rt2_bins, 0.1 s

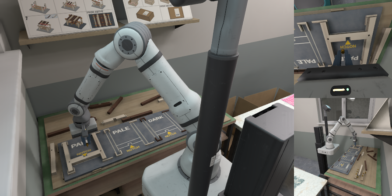R 453 333 85, 12 -1 -99, 6 100 -1, 11. Base. Camera -311 446 751, 74 -43 -51, -51 -86 -1

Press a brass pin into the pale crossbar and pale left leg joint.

0 123 145 128 128 128 128 255 128 128 128
